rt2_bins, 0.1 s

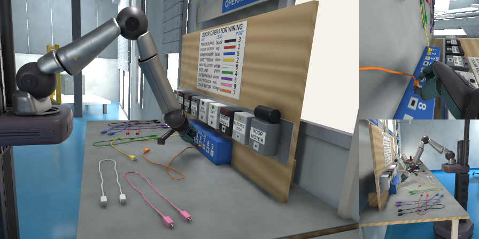R 654 76 47, 73 0 -68, 0 100 0, 3, tips 16 34 124, 17 60 125, 6 44 63, -11 43 56, -22 42 51. Base. Camera 227 -926 392, 32 92 -21, 95 -31 6

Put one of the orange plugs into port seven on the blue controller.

0 130 128 128 128 128 128 255 128 128 128 128 128 128 128 128 128 128 128 128 128 128 128 128 128 128
